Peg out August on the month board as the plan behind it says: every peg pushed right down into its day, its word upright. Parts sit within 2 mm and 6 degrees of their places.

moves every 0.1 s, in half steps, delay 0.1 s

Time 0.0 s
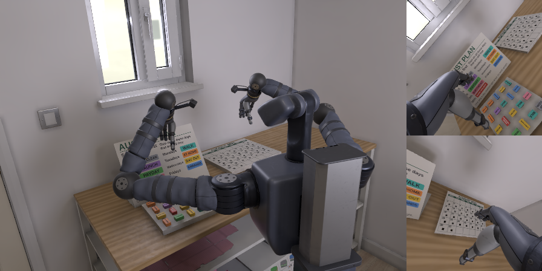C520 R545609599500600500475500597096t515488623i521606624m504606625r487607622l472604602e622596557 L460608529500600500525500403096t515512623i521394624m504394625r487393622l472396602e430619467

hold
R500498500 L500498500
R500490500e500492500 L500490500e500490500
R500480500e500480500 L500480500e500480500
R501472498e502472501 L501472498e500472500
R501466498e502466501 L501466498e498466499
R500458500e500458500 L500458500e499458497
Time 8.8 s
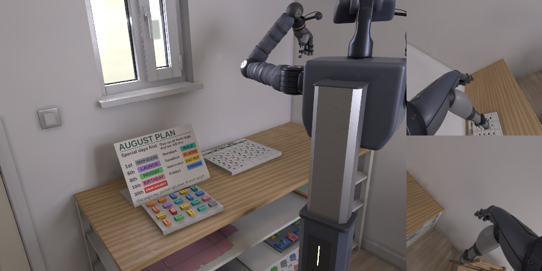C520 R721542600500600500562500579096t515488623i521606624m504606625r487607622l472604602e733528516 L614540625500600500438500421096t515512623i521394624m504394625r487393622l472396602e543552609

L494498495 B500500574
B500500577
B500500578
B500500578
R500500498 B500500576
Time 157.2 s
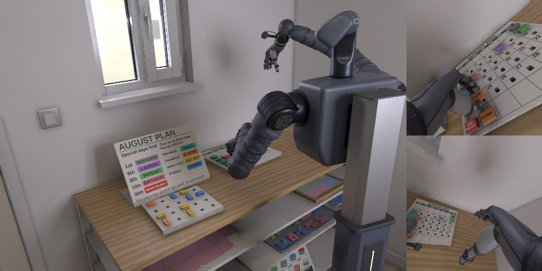C520 R583557638500600500470500595096t515488623i521606624m504606625r487607622l472604602e662543599 L533671625496600506555507417018t515470624i524437625m506437625r490457556l478458551e528638524

L500514500
L502512499
L502506499
hold
hold
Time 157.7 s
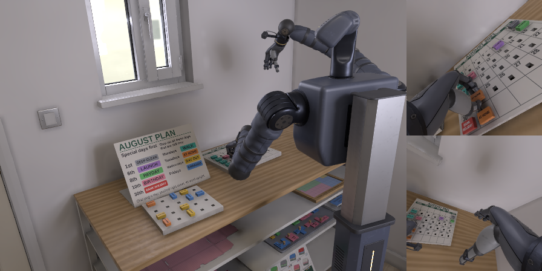C520 R583557638500600500470500595096t515488623i521606624m504606625r487607622l472604602e662543599 L533673625496600506555507417018t515470624i524437625m506437625r490457556l478458551e529639524

L500504500
L500510500
L500512500
L500510500
L500508500
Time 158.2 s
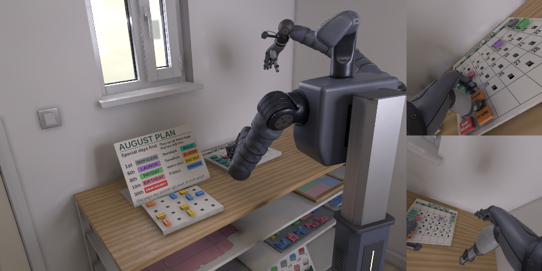C520 R583557638500600500470500595096t515488623i521606624m504606625r487607622l472604602e662543599 L533676625496600506555507417018t515470624i524437625m506437625r490457556l478458551e529639523

Lt501492498m500504499
Lt500497500i500501500m500501500
L500500500t500501500i500499500m500499500
L500492500t500502500i500498500m500498500
L500484500t500504500i500497500m500497500
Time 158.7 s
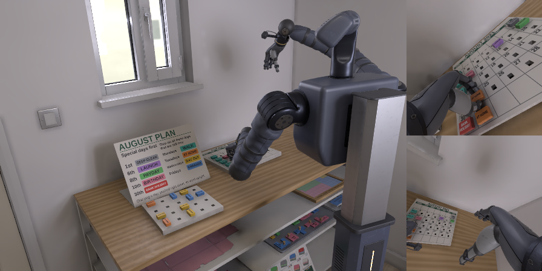C520 R583557638500600500470500595096t515488623i521606624m504606625r487607622l472604602e662543599 L533675625496600505555507417021t515471624i524435626m506435626r490457556l478458551e529639523

L500472500t500504500i500496500m500496500
L499466496m500496500r500500503l501502502
L494464487t500502500r500501504l500501503
L486466475r500502507l501502506
L473472454500502500500r500501504l500500504
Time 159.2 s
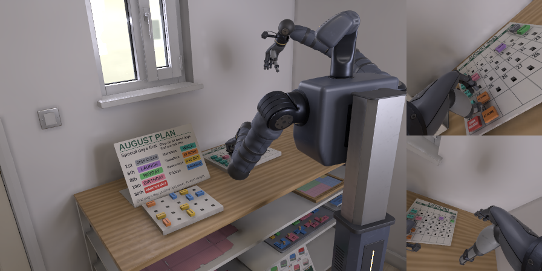C520 R583557638500600500470500595096t515488623i521606624m504606625r487607622l472604602e662543599 L532668623496600506555507417029t515475624i524431626m507431626r490458559l478460554e528638524

L461478437r500499503
L450486422r500500502l500500502e450504428
L443492413r500500502e446498417
L440498410e446494410
L438500413r500501501l501500501e449486407
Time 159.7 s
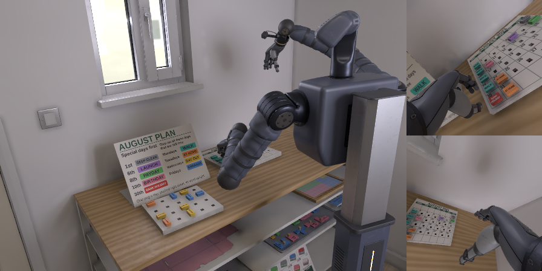C520 R583557638500600500470500595096t515488623i521606624m504606625r487607622l472604602e662543599 L520663604496600506555507417030t515475624i524431626m507430626r490459564l478460558e516639507

L435500416r500501501
L433500416
L431500417500502500500r500500501
L428500420
L424500421
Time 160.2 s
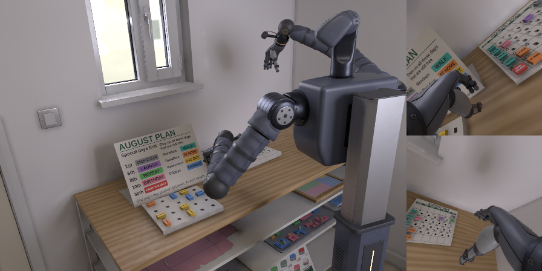C520 R583557638500600500470500595096t515488623i521606624m504606625r487607622l472604602e662543599 L500663579496600507554508416030t515475624i524431626m507430626r490460566l479460559e501630476

L423502424
L422500426
L420500429
L419500431
L417500432
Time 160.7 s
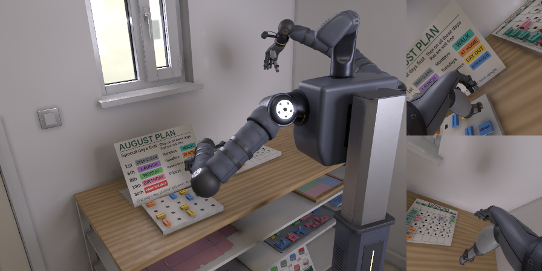C520 R583557638500600500470500595096t515488623i521606624m504606625r487607622l472604602e662543599 L481663561496600507554508416030t515475624i524431626m507430626r490460566l479460559e495616458

L414500435498502501500
L413500438
L409500439
L410502441500500500500
L408506443
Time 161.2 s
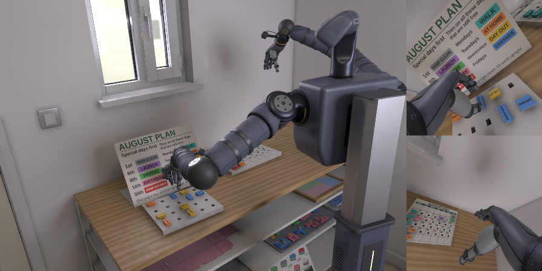C520 R583557638500600500470500595096t515488623i521606624m504606625r487607622l472604602e662543599 L454663542497600506553507415030t515475624i524431626m507430626r490460566l479460559e493600444

L408510448e492478496
L416514454e497498503
L429518462e493502511
L450520474
L467520483
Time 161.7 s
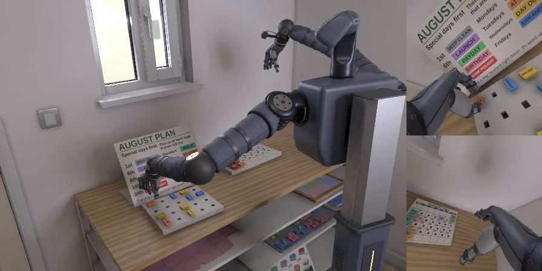C520 R583557638500600500470500595096t515488623i521606624m504606625r487607622l472604602e662543599 L434668531497600506553507415030t515475624i524431626m507430626r490460566l479460559e491597445

L485514492
L497510497
hold
hold
L501500502
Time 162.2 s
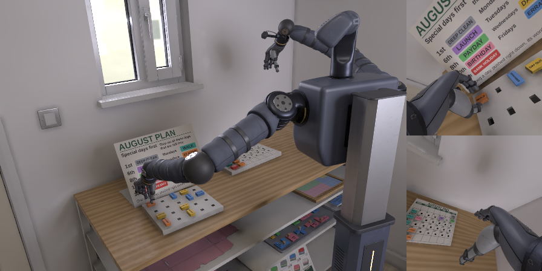C520 R583557638500600500470500595096t515488623i521606624m504606625r487607622l472604602e662543599 L432670530496600506553507415030t515475624i524431626m507430626r490460566l479460559e491598446

hold
L500502500
L500510500500502500500
L503520501
L501522502
L501520502t500496500i500505500m500505500
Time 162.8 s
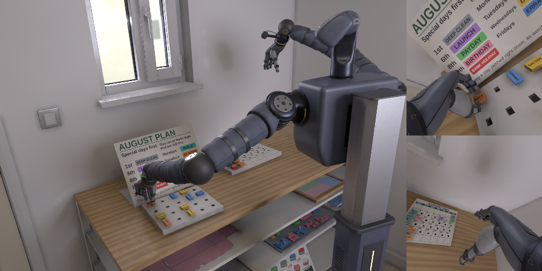C520 R583557638500600500470500595096t515488623i521606624m504606625r487607622l472604602e662543599 L432674530496600506552507415030t515475624i524431626m507430626r490460566l479460559e490599447

L500514500t500495500i500506500m500506500
L502508499t500495500i500506500m500506500
L502504499t501497499i500503499m500503499
Lt501489497i499505498m499505497r500500498l500500499
Lt502482494i498508497m499508496r500500497l500500497
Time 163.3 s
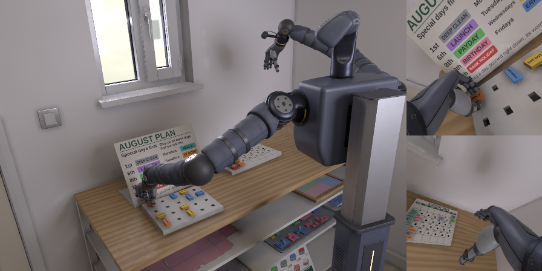C520 R583557638500600500470500595096t515488623i521606624m504606625r487607622l472604602e662543599 L432676530496600506552507415019t515471624i524437625m506437625r490460566l479460559e491600448

Lt502481494i498509497m499508496r500500497
Lt502479493i499511497m500509496r500500497l501499498
L500492500r500500497l501499498
L500486500t502479493m500510497r500500497l501499498
L500476500t502480494m499509497r500500497l500500498
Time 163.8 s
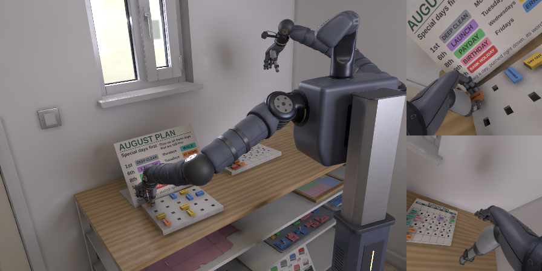C520 R583557638500600500470500595096t515488623i521606624m504606625r487607622l472604602e662543599 L432675530497600506552507415017t515469624i524438625m506437625r490460561l479459555e491599447

L503468501t502482494i498509497r500499497l500500498
L510464505500506500500t502484495i498508497m500507497l500500498
L522464510500516500500t502486496i499507498m500506498r500499498l500499498
L541468516500528500500t501488497i499506498r500499498
L557476520500540500500m500505498l500499499
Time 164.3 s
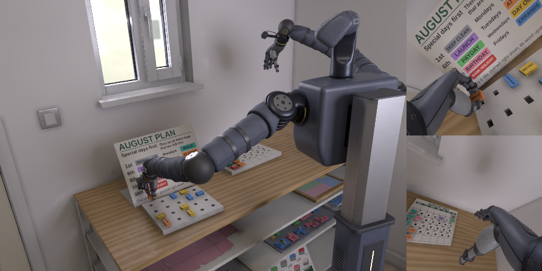C520 R583557638500600500470500595096t515488623i521606624m504606625r487607622l472604602e662543599 L437666532497600506542507409017t515470624i524438625m506437625r490458557l478458552e491597445

L569484518500550500500t501489497r499499499
L575492512499556498500t501490497i499505499m500504498r499499499
L577496503499558498500e509510495
L575498493500560500500e508508493
L574500482502560499500t501489497e510510493
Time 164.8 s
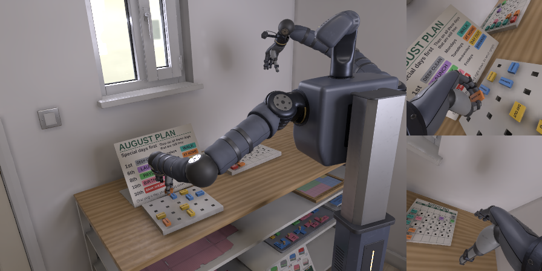C520 R583557638500600500470500595096t515488623i521606624m504606625r487607622l472604602e662543599 L457663534500600507492507401018t515470624i523437626m506437625r490457556l478458551e494599443

L572500477501560497500t501488497i499506498m500505498
L571500471499560498500
L568502463499560498500
L567504460499560498500
L564506456499558498500e500492494
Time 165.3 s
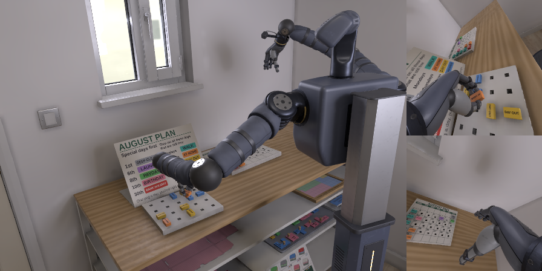C520 R583557638500600500470500595096t515488623i521606624m504606625r487607622l472604602e662543599 L476664526504600506440507420018t514470624i523437625m507437625r490457556l478458551e496601440

L558510458497552499500e498488494
L549512463497544499500e499492496
L536514474499532498500e499496498
L522514483500520500500
L510512491498510501500
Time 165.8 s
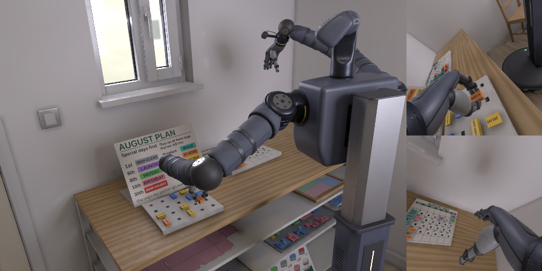C520 R583557638500600500470500595096t515488623i521606624m504606625r487607622l472604602e662543599 L487666518506600504417507445018t514470624i523437625m507437625r490457556l478458551e496599439

L503510497
hold
hold
hold
L501508497
L503516495
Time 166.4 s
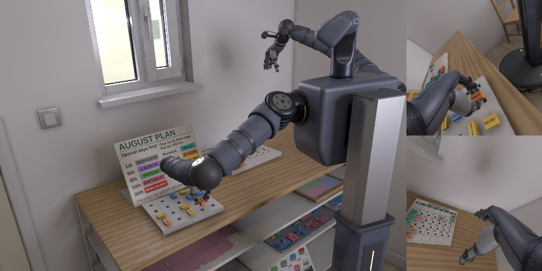C520 R583557638500600500470500595096t515488623i521606624m504606625r487607622l472604602e662543599 L488668517506600503415507448018t514470624i523437625m507437625r490457556l478458551e496599439

L501518497
L500516500
L500514500
L500512500
hold
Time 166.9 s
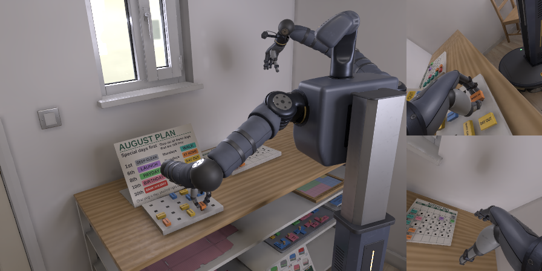C520 R583557638500600500470500595096t515488623i521606624m504606625r487607622l472604602e662543599 L488673516506600503415507447018t514470624i523437625m507437625r490457556l478458551e496601440

hold
L500500500
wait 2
L500506500
L500510500
L500512500
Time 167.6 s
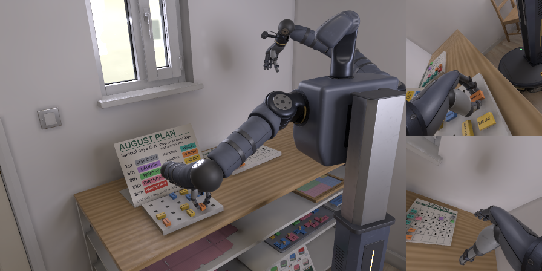C520 R583557638500600500470500595096t515488623i521606624m504606625r487607622l472604602e662543599 L488674516506600503415507447018t514470624i523437625m507437625r490457556l478458551e496601440

L502510499
L500508500
L500504500t501491498i500504499m499504499
Lt500497500i500502500m500501500
L500500500t500501500i500499500m500499500
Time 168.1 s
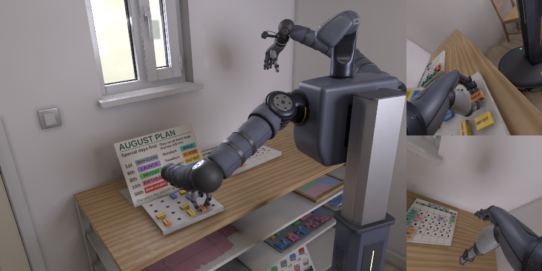C520 R583557638500600500470500595096t515488623i521606624m504606625r487607622l472604602e662543599 L488676516506600503415507447018t515470624i523437625m506437625r490457556l478458551e496602441

L500494500t500502500i500498500m500498500
L500484500t500503500i500497500m500497500
L500474500t500504500i500496500m500496500
L500466500i500496500r500501502l500501501e498484492
L490462501m500498500r501503503l501502505e493482498
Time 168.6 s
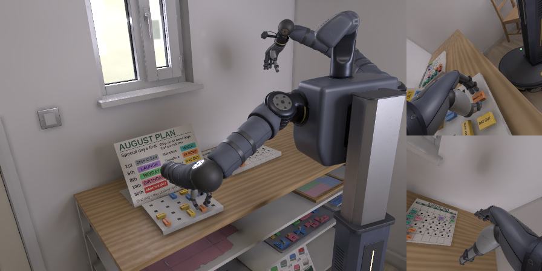C520 R583557638500600500470500595096t515488623i521606624m504606625r487607622l472604602e662543599 L488672517506600503415507447027t514474624i524433626m507432625r490458556l478458551e496600439

L477464505m500499500r500501506l500501503
L455472510t501501500r500501504l501502503
L439478511l501502503
L423486508r500500502
L416494500r500500502l500500502e465482543
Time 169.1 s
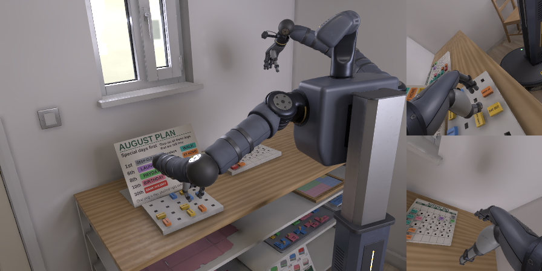C520 R583557638500600500470500595096t515488623i521606624m504606625r487607622l472604602e662543599 L479664518506600503415507447030t515476624i524431626m507431625r490460562l479461556e493597443

L415498483500502500500r500500502e470480537
L421500464r500500502l500500502e479488528
L437504442r500500502e492494509
L454510429
L472516425
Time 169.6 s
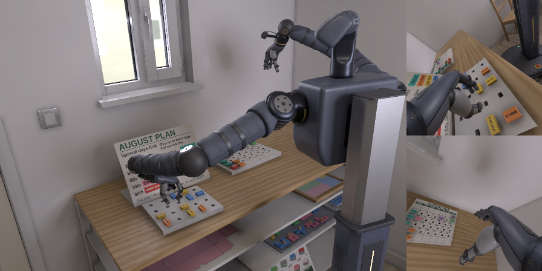C520 R583557638500600500470500595096t515488623i521606624m504606625r487607622l472604602e662543599 L456664509507600504415508448030t515476624i524431626m507431625r490460565l479462559e487594450

L485518433
L493520452
L499520471
L500516487
L501510496
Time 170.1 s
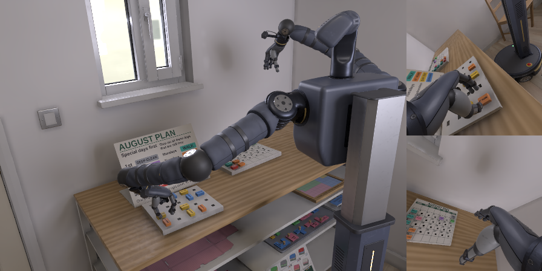C520 R583557638500600500470500595096t515488623i521606624m504606625r487607622l472604602e662543599 L453669496506600504415507448030t515476624i524431626m507431625r490460566l479462560e489596447

L500504500
L500502500
hold
hold
L502510499
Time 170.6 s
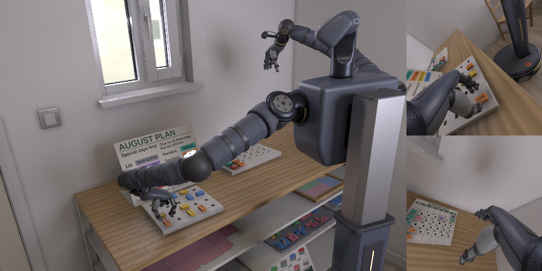C520 R583557638500600500470500595096t515488623i521606624m504606625r487607622l472604602e662543599 L453670496506600503415507448030t515476624i524431626m507431625r490460566l479461560e489597448

L501520497500498500500
L501524497e498504507
L500520500t500496500i500505500m500505500
L500512500t500495500i500506500
L500508500t500495500i500506500m500506500
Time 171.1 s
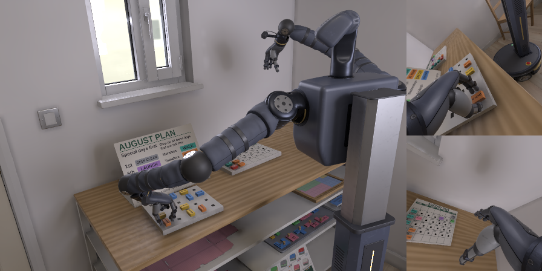C520 R583557638500600500470500595096t515488623i521606624m504606625r487607622l472604602e662543600 L453675495506600503415507447025t515474624i524434626m507434626r490460566l479461560e489598449

L500504500t500496500
Lt500493498i500504498m500504498l500499499
Lt501484495i499508497m499507496r500500497l501499498
Lt502481493i498510497m499509496l501499497
Lt502482494i498509498m499508497r500500497
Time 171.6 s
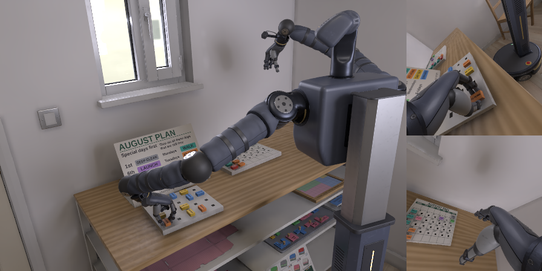C520 R583557638500600500470500595096t515488623i521606624m504606625r487607622l472604602e662543600 L453676495506600503415507447017t515470624i524438625m506437625r490460564l479461558e489599450

L500492500t502481494i499510497m500509497r500500497l501500498
L500484500t502482495r500500497l500500498
L500476500t501483495m500508497r500500497l500500498
L501470502t501485495i498508497r500500497l500500498
L504466513500496500500t501487496i498507498m499506498r500499497l500499498
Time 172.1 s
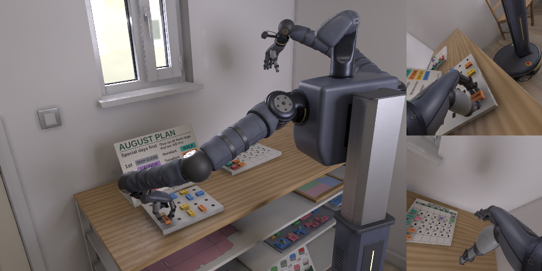C520 R583557638500600500470500595096t515488623i521606624m504606625r487607622l472604602e662543600 L453671496506600503415507447017t515470624i524438625m507438625r490460559l479460554e489597448

L509464527500492500500t501488497i499506499l500499498
L513468548500486500500l500499498
L520474569500482500500t501489497i499506498m500505498r500499499e499496498
L529484585500480500500t501490497l500499499e497498503
L536492593500478500500t501491497i499505498m500504498r500499499e496502508
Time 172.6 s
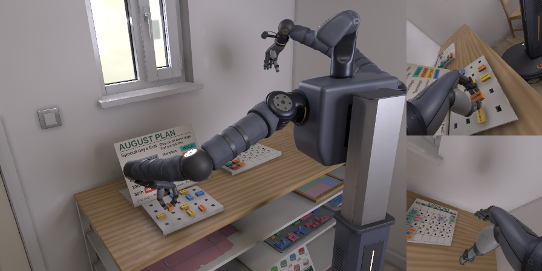C520 R583557638500600500470500595096t515488623i521606624m504606625r487607622l472604602e662543599 L458664510505600504423507437018t515470624i523438625m506438625r490459557l478459551e489595446

L541496596502478499500t501491498i500504499r499499499e494502513
L545498595502480499500t501489497i500505498r499499499
L549498593502480499500t501486496i499506498m500505498r500499499
L553500592503482501500m500506498
L554500590503482501500t502485496i499507498m499507498r500499500e480488530
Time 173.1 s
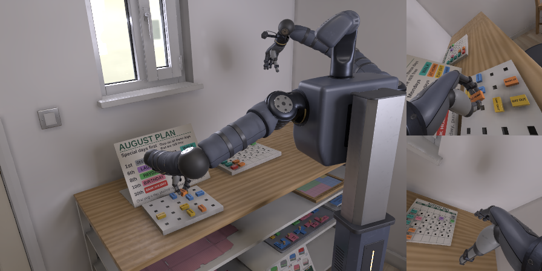C520 R583557638500600500470500595096t515488623i521606624m504606625r487607622l472604602e662543599 L470663536505600505436507423017t515470624i523438625m507438625r490457556l478458551e487595452

L556498589502482499500i499508498
L557498587500484500500
L559500586501484502500
L559500584503482501500t501487496i499507498m500506497
L560500583503480501500t501488497m500505498
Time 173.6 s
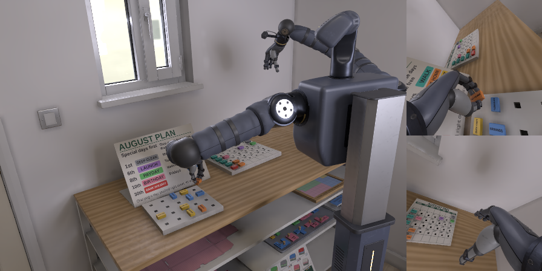C520 R583557638500600500470500595096t515488623i521606624m504606625r487607622l472604602e662543599 L486663559504600505449506414017t515470624i523438625m506438625r490457556l478458551e481592463

L561500585502480499500t501489497i499506498
L562500587502478499500
L562500587503476501500
L562500587501474502500
L562498587501470502500
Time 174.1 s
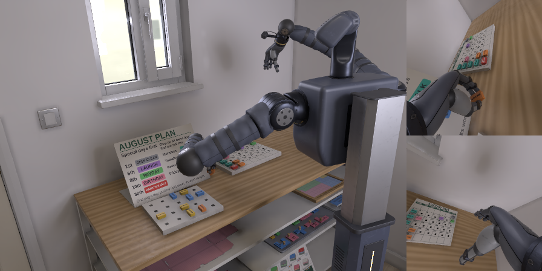C520 R583557638500600500470500595096t515488623i521606624m504606625r487607622l472604602e662543599 L502664582503600506468506405017t515470624i523438625m506438625r490457556l478458551e485610479

L558498589503466501500
L554498590502464499500
L553500592500460500500
L549500593501454502500
L547502594501450502500
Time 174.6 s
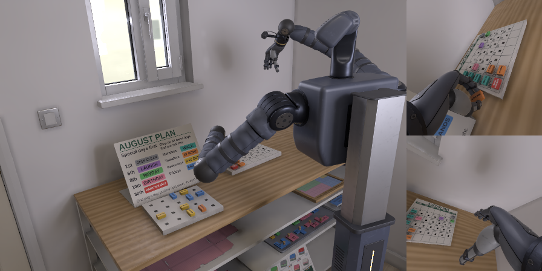C520 R583557638500600500470500595096t515488623i521606624m504606625r487607622l472604602e662543599 L516663605501600507499507400017t515470624i523438625m506438625r490457556l478458551e495625497

L543504595500446500500
L536506593500444500500
L529510583501446502500
L522514569499454503500
L513514546499466503500
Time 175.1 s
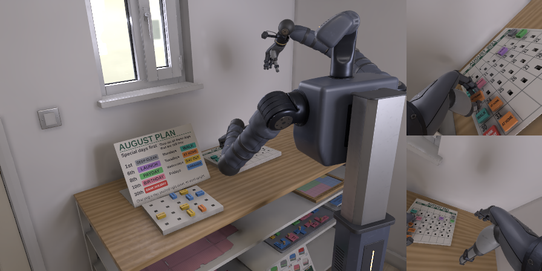C520 R583557638500600500470500595096t515488623i521606624m504606625r487607622l472604602e662543599 L526665631497600506550507413017t515470624i523438625m506438625r490457556l478458551e522633528

L507514527501478502500
L501514510
L501512502500496500500
hold
hold
